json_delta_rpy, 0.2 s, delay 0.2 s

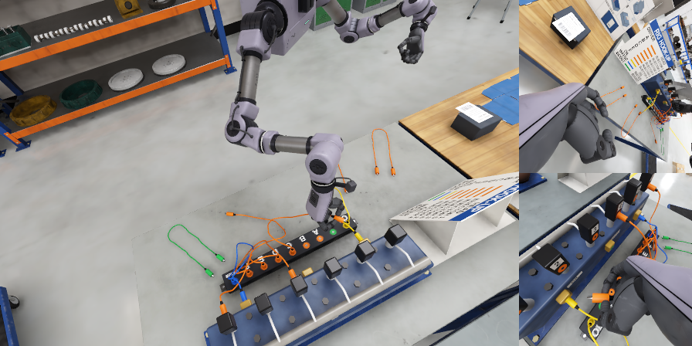R 485 -587 188, 46 32 -83, -30 -82 -48, 3, tips 14 32 109, 22 55 110, 5 45 63, -12 43 56, -28 40 51. L 455 201 272, -49 -85 -18, -67 24 70, 12, tips 15 -28 109, 23 -65 110, 5 -44 74, -11 -40 66, -27 -38 59. Base. Camera 546 -951 893, -41 46 -79, 85 52 -13

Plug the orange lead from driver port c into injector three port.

{"right": {"position": {"x": -9.0, "y": -17.7, "z": 6.5}, "rotation": {"roll": 0.6, "pitch": 0.6, "yaw": -7.2}, "grip": 0.00}, "left": {"grip": 0.13}}
